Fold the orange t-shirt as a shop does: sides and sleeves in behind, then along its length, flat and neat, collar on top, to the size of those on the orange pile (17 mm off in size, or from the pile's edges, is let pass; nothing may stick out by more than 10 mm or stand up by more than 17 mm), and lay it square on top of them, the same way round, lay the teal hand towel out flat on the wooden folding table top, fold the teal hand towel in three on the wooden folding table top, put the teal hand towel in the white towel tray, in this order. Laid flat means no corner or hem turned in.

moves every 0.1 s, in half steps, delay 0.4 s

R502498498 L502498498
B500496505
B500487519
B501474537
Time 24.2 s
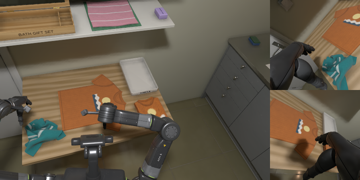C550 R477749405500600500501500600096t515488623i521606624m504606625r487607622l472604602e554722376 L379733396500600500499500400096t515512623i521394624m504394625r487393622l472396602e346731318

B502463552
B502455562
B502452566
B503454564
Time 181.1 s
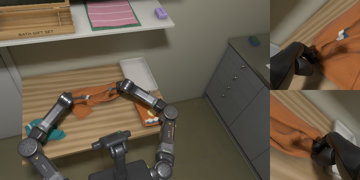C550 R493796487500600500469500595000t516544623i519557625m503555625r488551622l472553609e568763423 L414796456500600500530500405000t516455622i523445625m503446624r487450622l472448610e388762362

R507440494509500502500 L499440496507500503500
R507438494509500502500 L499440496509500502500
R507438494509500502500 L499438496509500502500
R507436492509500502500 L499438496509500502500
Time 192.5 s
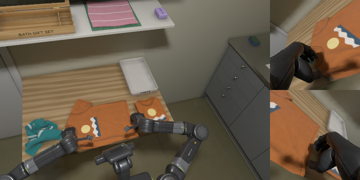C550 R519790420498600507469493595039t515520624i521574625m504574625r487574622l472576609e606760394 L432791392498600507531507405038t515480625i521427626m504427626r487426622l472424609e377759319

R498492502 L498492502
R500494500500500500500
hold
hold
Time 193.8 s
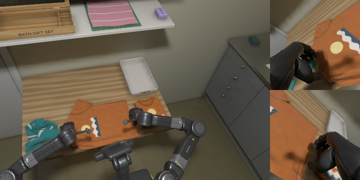C550 R516787428499600504469496595043t514518624i521576625m504576625r487577622l472578609e602759400 L429787400499600504531504405044t515482624i521424626m504424626r487424622l472421609e376757325

B538500500
B525500500
B512500500
hold
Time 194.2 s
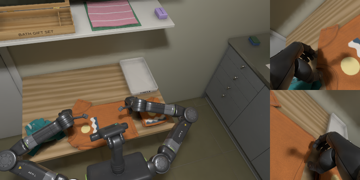C550 R509788450499600503469496595043t514518624i521576625m504576625r487577622l472578609e596759420 L422788421499600503531503405044t515482624i521424626m504424626r487424622l472421609e370757345

hold
hold
hold
hold
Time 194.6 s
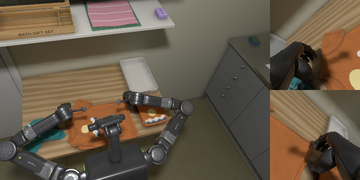C550 R506788458499600503469497595043t514518624i521576625m504576625r487577622l472578609e592758431 L419788430499600503531503405044t515482624i521424626m504424626r487424622l472421609e366757356

hold
hold
R499514504500500500500 L499514504500500500500
R497532513498500500500 L497532515
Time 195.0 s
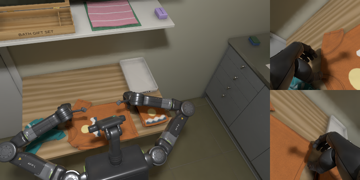C550 R506788457499600504469496595043t514518624i521576625m504576625r487577622l472578609e592759431 L419788429499600503531503405044t515482624i521424626m504424626r487424622l472421609e366757356

R496550517498500498500 L496550519498500498500
R497554513498500498500 L496554517
R497552507 L496552509
R498544502 L498546502500500500500
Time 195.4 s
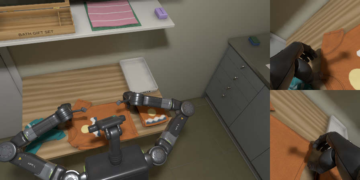C550 R506789458499600503469496595043t514518624i521576625m504576625r487577622l472578609e592759431 L419789430499600503531503405044t515482624i521424626m504424626r487424622l472421609e366757356

R500528500 L502526498
L502510498
hold
hold
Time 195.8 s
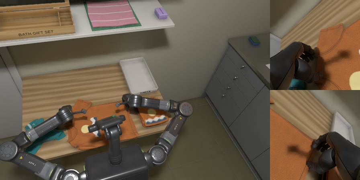C550 R505800461500600502469498595043t514518624i521576625m504576625r487577622l472578609e592764432 L418800433500600502531502405044t515482624i521424626m504424626r487424622l472421609e366762357

R502500498 L500500498
R502504500 L500504500
R502506500 L500506500
R500506498 L500506500
R500506498 L500508498
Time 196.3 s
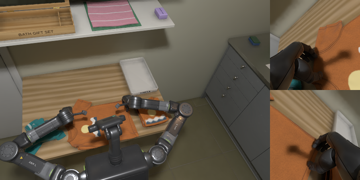C550 R505803461500600502469498595043t514518624i521576625m504576625r487577622l472578609e592765432 L418803433500600502531502405044t515482624i521424626m504424626r487424622l472421609e365764357

R500508498 L500508498
R502508498 L500508498
R502508498 L500506498
R502506500 L502506498
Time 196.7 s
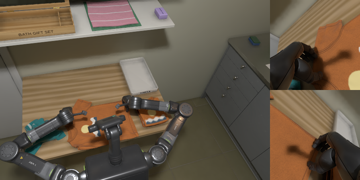C550 R506804461500600502469498595043t514518624i521576625m504576625r487577622l472578609e592766432 L418804433500600502531502405044t515482624i521424626m504424626r487424622l472421609e365765358

R500506500498500500500 L502508498
R500498498500500500500 L500498498
R500496498t501499500
L500498500
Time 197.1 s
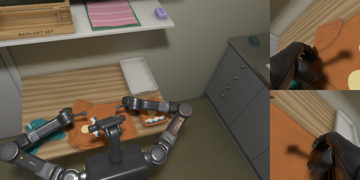C550 R505806461500600502469498595043t514518624i521576625m504576625r487577622l472578609e593767432 L418806433500600502531502405044t515482624i521424626m504424626r487424622l472421609e365766357

R502498498500500500500
R502498498
hold
hold
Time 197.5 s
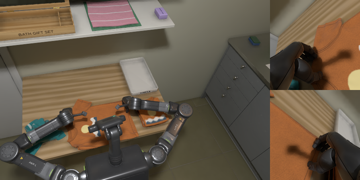C550 R505806461499600502469498595043t515518624i521576625m504576625r487577622l472578609e592767432 L418806433500600502531502405043t515482624i521424625m504424626r487424622l472421609e365766357

hold
R500502498 L502502498
Rt500499501
R500504498 L502504498
Rt500502500i500499500m500499500r500496500l500496500 Lt500497500i500502500m500501500r500504500l500505500
Rt501509498i500495499m500497499r500493500l500494500 Lt501492499i500504499m500503499r500506500l500506500
Rt501515497i500492499m500495499l500494500 L500506500t501487498i500507499m500504499
Rr500496500 Lr500503500l500503500
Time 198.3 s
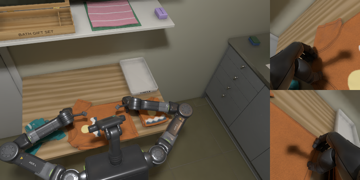C550 R505806461499600502469498595043t515518624i521576625m504576625r487577622l472578609e593767432 L418806433500600502531502405043t515482624i521424625m504424626r487424622l472421609e365766357

R500504500t501514497i500492499m500495499r500497500l500497500 Lt501486497i500507499m500504499r500502500l500503500
Rt500506499i500495499m500496500r500497500l500497500 Lt501491498i500506499m500504499r500503500l500503500
R502504498t500500501i500498500r500496500l500496500 Lt500497500i500503500m500503500r500503500l501503500
Rt499496502r500496500l500496500 Lt500503502r500504500l501503500
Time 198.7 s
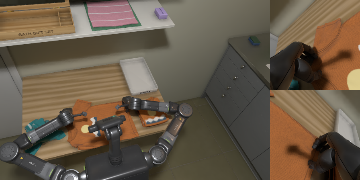C550 R505806461500600502469498595033t515525623i521571625m504573625r487571622l472573609e592767432 L418806433500600502531502405035t515477624i521428625m504426625r487429622l472427609e365766358

Rt499495502 L501504496t499505502m500501501l500503500
Rt499495502m500499501r500498500l501497500 Lr500503500l500503500
R502506498t499494502i500500501r500498500 Lt500504501i500500501l500503500
L502506498t500505501r500502500
